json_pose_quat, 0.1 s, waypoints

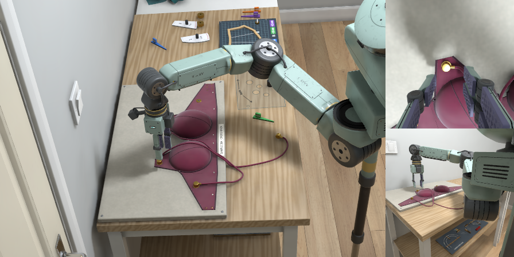R 758 -176 73, 1 0 -100, -41 -91 0, 41. Base. Camera 797 1261 1366, -7 -76 -65, -98 16 -8
{"arm": {"position": [0.758, -0.176, 0.073], "rotation": [0.001, -0.978, 0.210, -0.003], "gripper": 0.041}, "base": [0.000, 0.000, 0.000]}

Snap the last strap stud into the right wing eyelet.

{"arm": {"position": [0.660, -0.184, 0.114], "rotation": [-0.011, -0.906, 0.423, -0.027], "gripper": 0.040}}
